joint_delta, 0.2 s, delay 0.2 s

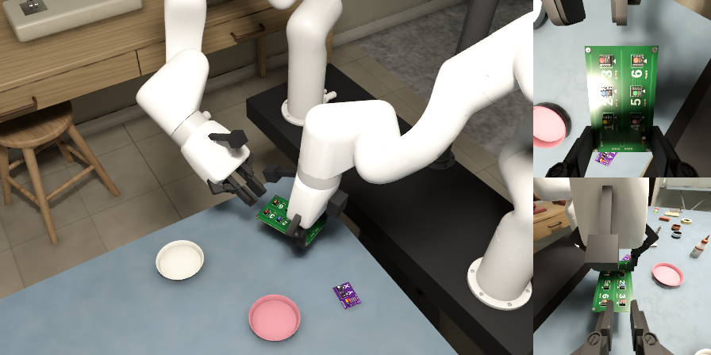R joints 120 -45 -96 132 22 43 -105, 425 -34 124, -29 81 -50, 94 34 0, 21. L joints 31 -11 7 142 5 46 -36, 367 83 96, 2 -7 -100, -94 -33 0, 69. Camera 809 591 941, -38 -57 -73, -83 56 0

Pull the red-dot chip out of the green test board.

R520496494505503478500500 L500500500501500500500490
